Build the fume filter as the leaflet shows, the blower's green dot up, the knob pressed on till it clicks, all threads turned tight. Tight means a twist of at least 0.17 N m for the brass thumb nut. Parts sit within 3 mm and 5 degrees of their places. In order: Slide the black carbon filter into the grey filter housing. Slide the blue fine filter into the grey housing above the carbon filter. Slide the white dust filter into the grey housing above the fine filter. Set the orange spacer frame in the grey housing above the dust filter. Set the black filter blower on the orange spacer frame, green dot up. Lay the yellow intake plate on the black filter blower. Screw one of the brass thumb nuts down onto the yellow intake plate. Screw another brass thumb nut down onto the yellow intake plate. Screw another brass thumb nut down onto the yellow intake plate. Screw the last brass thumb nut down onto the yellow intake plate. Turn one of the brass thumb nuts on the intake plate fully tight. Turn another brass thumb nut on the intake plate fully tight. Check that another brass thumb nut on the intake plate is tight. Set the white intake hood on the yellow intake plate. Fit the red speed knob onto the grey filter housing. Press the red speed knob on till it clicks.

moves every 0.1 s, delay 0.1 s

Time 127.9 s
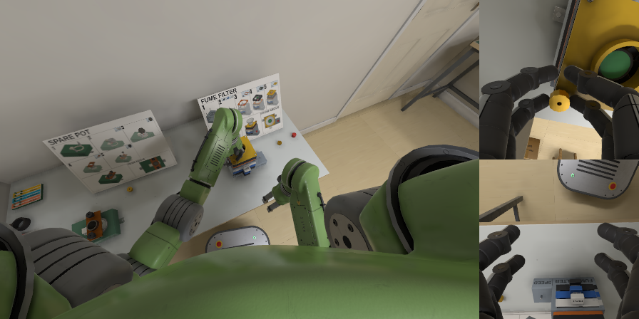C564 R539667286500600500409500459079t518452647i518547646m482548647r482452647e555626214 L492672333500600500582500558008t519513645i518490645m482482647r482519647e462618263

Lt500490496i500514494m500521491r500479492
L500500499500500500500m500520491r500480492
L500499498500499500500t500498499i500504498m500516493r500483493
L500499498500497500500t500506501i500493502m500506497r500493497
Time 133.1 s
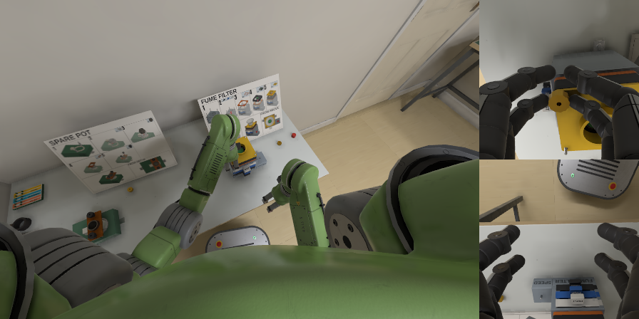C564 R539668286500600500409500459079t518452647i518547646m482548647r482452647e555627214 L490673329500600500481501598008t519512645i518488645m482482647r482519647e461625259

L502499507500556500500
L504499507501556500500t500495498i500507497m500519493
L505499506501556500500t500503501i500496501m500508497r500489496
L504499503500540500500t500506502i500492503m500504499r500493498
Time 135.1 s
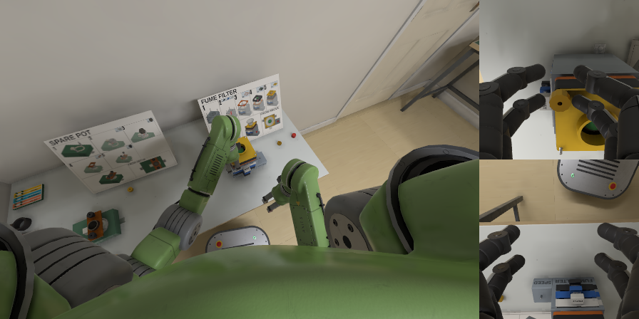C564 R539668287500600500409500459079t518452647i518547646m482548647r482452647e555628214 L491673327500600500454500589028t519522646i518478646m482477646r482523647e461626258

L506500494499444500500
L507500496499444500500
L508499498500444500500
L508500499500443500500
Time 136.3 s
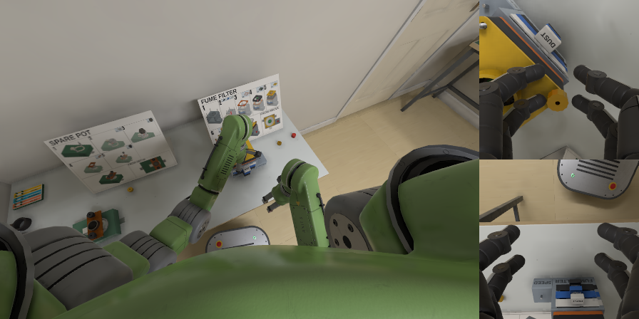C564 R539668287500600500409500459079t518452647i518547646m482548647r482452647e555628214 L499673328500600500478499402028t519522646i518478646m482478646r482523647e465632263

L500499500
hold
hold
L500500498500502499500t500496500i500505500m500505500r500495500
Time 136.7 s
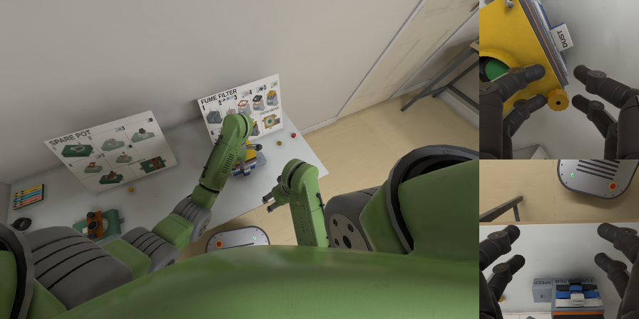C564 R539668286500600500409500459079t518452647i518547646m482548647r482452647e555628214 L499673329500600500499500400028t519522646i518478646m482478646r482523647e466632264

Li500509500
L500500499500502500500t500496500i500504500m500505500r500495500
L500500499500503500500t500496500i500504500m500499500r500495500
L500500498500503500500t500496501i500503501r500499500
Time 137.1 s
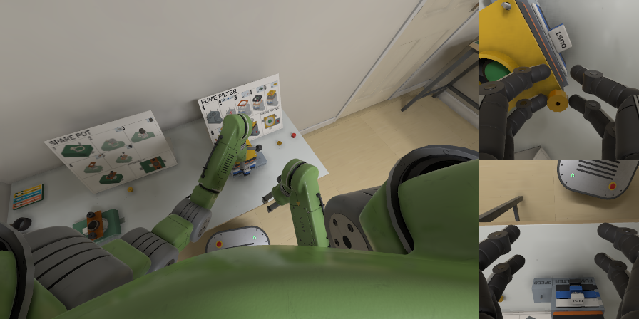C564 R539668286500600500409500459079t518452647i518547646m482548647r482452647e555628214 L500673329500600500496500400018t519518646i518484646m482480647r482519647e466632264

L499499498500506500500t500501500i500501500m500502499r500498499
L498499496500524500500t500498499i500505498m500509498r500493498
L497499493500543500500t500493497i500511495m500516495r500486495
L496499491500553500500t500488495i500517492m500522492r500479491
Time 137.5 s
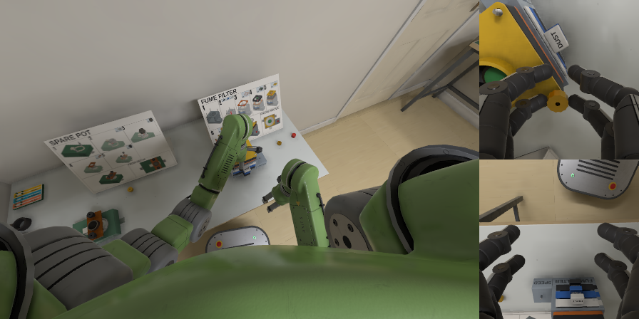C564 R539668287500600500409500459079t518452647i518547646m482548647r482452647e555628214 L499673329500600500480500402014t519516646i518486646m482480647r482518647e465632263

L495499492500556500500
L493499493500556500500i500507496
L492499494500556500500t500502500i500498501m500511496r500489496
L492499496500556500500t500506502i500492503m500505498r500496498
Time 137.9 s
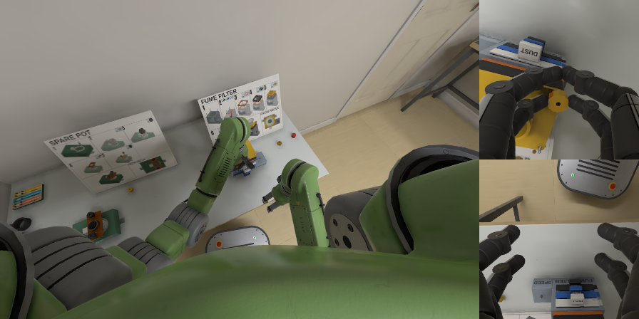C564 R539668286500600500409500459079t518452647i518547646m482548647r482452647e555628214 L497673326500600500417500445000t519508643i518496642m482482646r482517646e464632260

L491499498500556500500i500492503
L491500499500556500500t500501501i500497501m500508497r500491497
L491500501500556500500t500494498i500508497m500516494r500484494
L492499503500556500500t500490496i500513494m500520492r500479491
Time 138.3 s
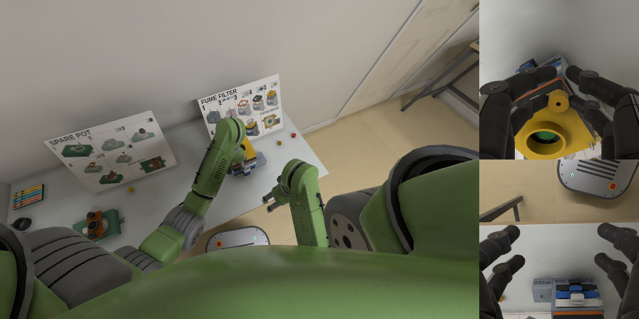C564 R539668286500600500409500459079t518452647i518547646m482548647r482452647e555628214 L494673325500600500403500522008t519513645i518490644m482482646r482518646e462630258

L493499504500556500500
L495499505500556500500t500498499i500503499m500515494r500483494
L496499506500556500500t500506502i500493503m500505499r500494498
L497499507501556500500i500492503m500504499
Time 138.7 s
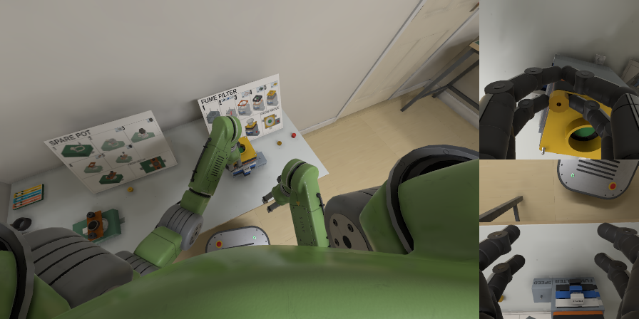C564 R539668286500600500409500459079t518452647i518547646m482548647r482452647e555628214 L491673327500600499440501580000t519508643i518496642m482483646r482518646e461627258

L499499507501556500500
L501499507500556500500t500497499i500503499m500511496r500487496
L503499507500556500500t500491497i500512495m500518493r500479492
L505499506500556500500t500491496i500513494m500519492r500478491
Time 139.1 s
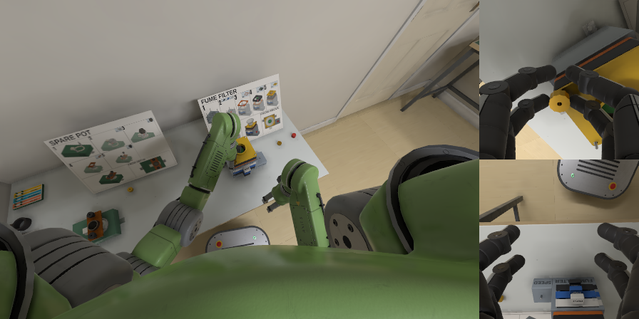C564 R539668287500600500409500459079t518452647i518547646m482548647r482452647e555628214 L490673330500600500517500599008t519514645i518489644m482483646r482519647e461624261

L505499505500553500500i500509496
L504499502500534499500t500502501i500498501m500510497r500488496
L502499499501513499500t500506502i500492503m500503499r500494498
L500499498m500504499
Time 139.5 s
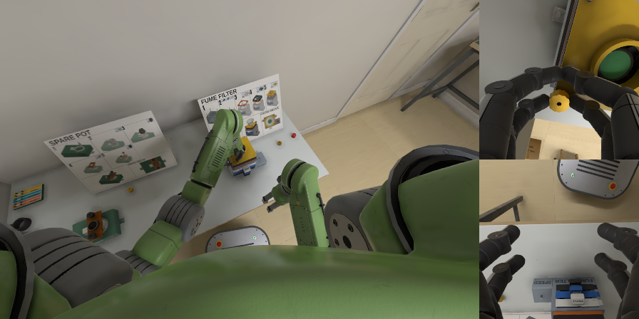C564 R539668286500600500409500459079t518452647i518547646m482548647r482452647e555628214 L492673333500600499582501557000t519509643i518496642m482483646r482518647e463620263

L500499498500500500500t500502500i500498501m500507497r500491497
Lt500494498i500508497m500515494r500483494
Lt500491496i500514494m500520492r500478491
Li500511495m500519492
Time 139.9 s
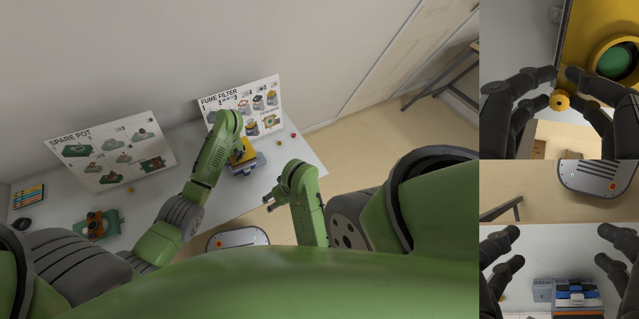C564 R539668286500600500409500459079t518452647i518547646m482548647r482452647e555628214 L492673333500600500583500556004t519511644i518492644m482483646r482518647e463620263

L500499498500498500500t500500499i500501499m500513495r500485494
L499499497500494500500t500508502i500490502m500503498r500496498
L497499495500475500500t500513504i500482505m500496501r500504500
L495499493500456500500t500512503i500483504m500495500r500505500
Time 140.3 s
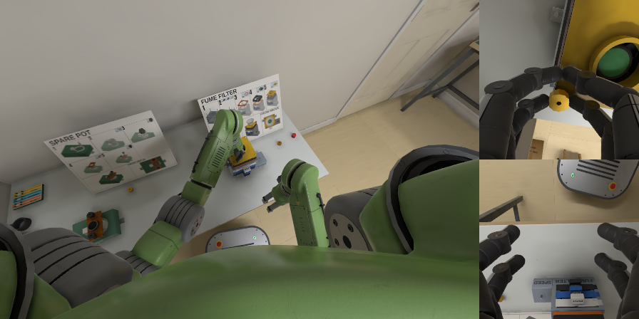C564 R539668286500600500409500459079t518452647i518547646m482548647r482452647e555628214 L492673333500600500581500559000t519511643i518494642m482482646r482518647e463621263

L495499491500446500500m500495501r500504500
L496500491500444500500m500497500
L498500491500443500500m500499500
L500500491500443500500r500499500
